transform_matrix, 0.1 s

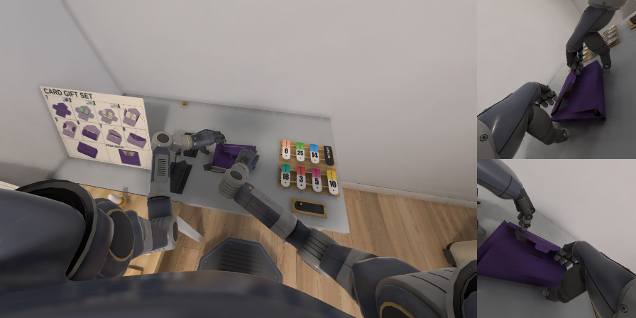R 473 52 32, 31 -5 -95, 93 -19 32, 61, tips 15 9 125, 21 85 125, 4 85 125, -12 85 121, -27 87 109. L 525 186 38, 31 -34 -89, -49 75 -45, 61, tips 15 -9 124, 20 -85 125, 4 -84 125, -12 -85 122, -28 -87 109. Base. Head 10 57. Camera 101 13 644, 53 9 -84, 17 -98 0
right matrix: 0.201 0.928 0.315 0.473 0.980 -0.195 -0.051 0.052 0.014 0.319 -0.948 0.032; gripper: 0.061; thumb: 0.015 0.009 0.125; index: 0.021 0.085 0.125; middle: 0.004 0.085 0.125; ring: -0.012 0.085 0.121; little: -0.027 0.087 0.109
left matrix: -0.817 -0.486 0.309 0.525 -0.572 0.748 -0.337 0.186 -0.068 -0.452 -0.889 0.038; gripper: 0.061; thumb: 0.015 -0.009 0.124; index: 0.020 -0.085 0.125; middle: 0.004 -0.084 0.125; ring: -0.012 -0.085 0.122; little: -0.028 -0.087 0.109
base: 0.000 0.000 0.000
head: 0.175 0.996

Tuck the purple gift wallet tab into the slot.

right matrix: 0.204 0.928 0.311 0.472 0.979 -0.197 -0.051 0.051 0.014 0.315 -0.949 0.030; gripper: 0.060; thumb: 0.016 0.009 0.125; middle: 0.003 0.084 0.126
left matrix: -0.815 -0.491 0.308 0.525 -0.575 0.751 -0.324 0.186 -0.072 -0.441 -0.894 0.035; gripper: 0.060; index: 0.021 -0.084 0.125; middle: 0.005 -0.084 0.125; ring: -0.012 -0.086 0.122; little: -0.027 -0.087 0.109
